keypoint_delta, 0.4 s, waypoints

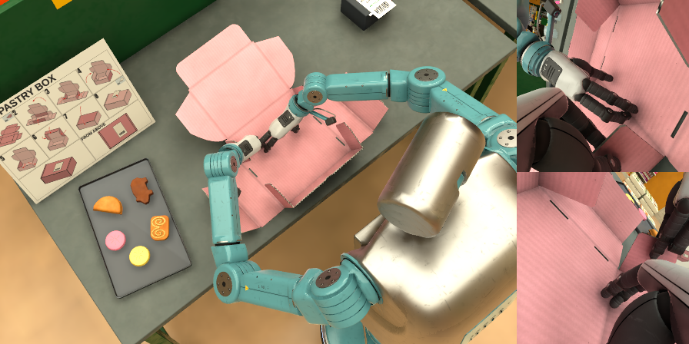R -31 1511 773, -10 99 11, -84 -2 -54, 90, tips 15 -6 124, 21 101 126, 4 98 125. L -140 1447 710, -30 87 39, -79 0 -61, 0, tips 15 -38 124, 17 -50 125, 6 -45 63. Base. Camera 1527, -6 91 40, 100 6 0

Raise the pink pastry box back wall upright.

R502511501505499502497500498t500501500i500500500m499502501 L505500498499502497499502497t504471485i507529483m500500500 B500500500
